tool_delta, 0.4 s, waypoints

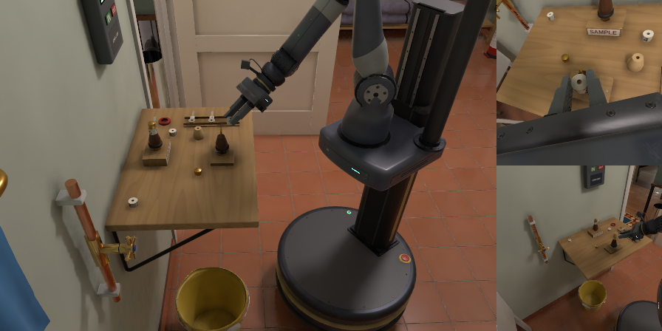R -54 658 993, -70 60 -39, -48 0 88, 23. Base. Camera 783, 0 65 76, 100 1 0

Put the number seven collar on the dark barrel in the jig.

R501500503500500500478 B500500500
